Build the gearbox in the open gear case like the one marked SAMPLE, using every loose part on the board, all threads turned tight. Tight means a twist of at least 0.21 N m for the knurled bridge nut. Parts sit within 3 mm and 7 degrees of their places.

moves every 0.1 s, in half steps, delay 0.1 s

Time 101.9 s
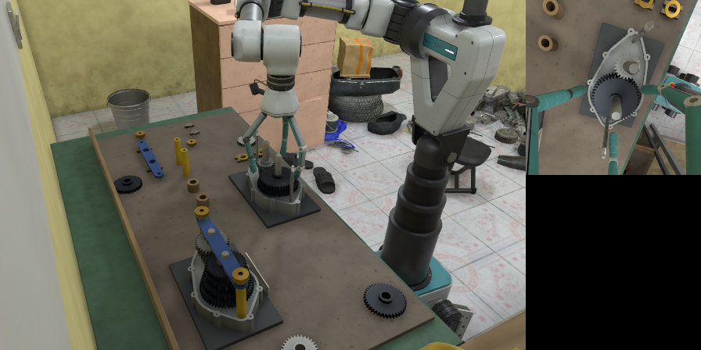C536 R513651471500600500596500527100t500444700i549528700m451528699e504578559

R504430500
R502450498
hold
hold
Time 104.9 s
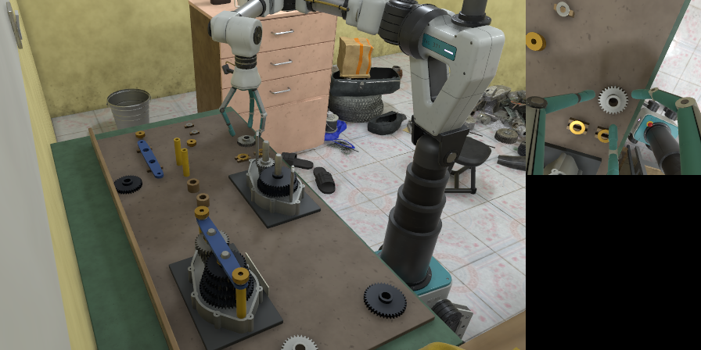C536 R491672540500600500595500531068t500460700i535520699m465520699e520592624

R502516498
R502534498
R502544498
R502536498
R502522498
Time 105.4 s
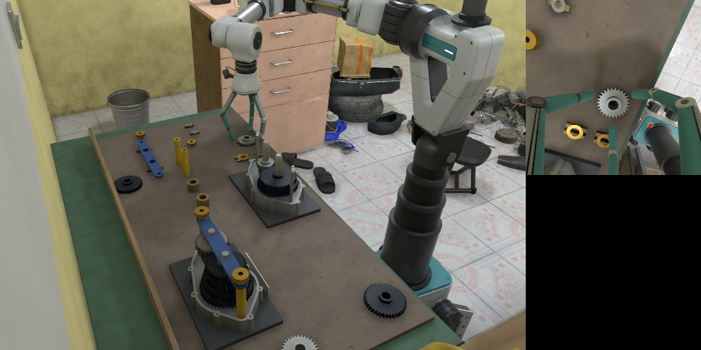C536 R491677540500600500595500531068t500460700i535520699m465520699e520594624

hold
hold
hold
Rt500506500i495498500m505498500
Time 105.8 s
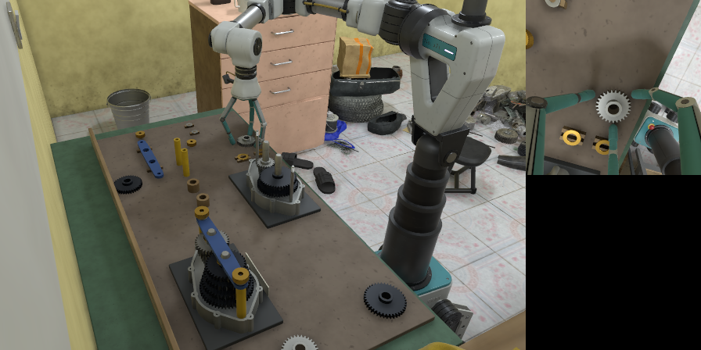C536 R491679540500600500595500531068t500460700i535520699m465520699e520594623

Rt500511500i490495500m510495500
Rt500512500m510494500
Rt500505500i490494500m509495500
Rt500505499i496497499m506496499
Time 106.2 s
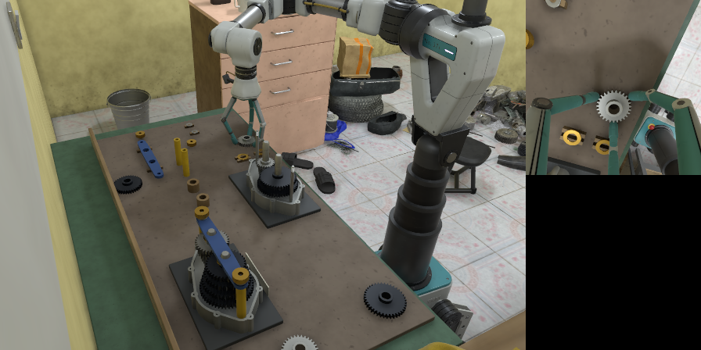C536 R491679540500600500595500531054t500467700i530517700m471517700e520594623

Rt500514496i483490496m518489495
Rt500524493i472484491m529483490
Rt500525492i468482489m532481488
R502492498t500522494i468482489
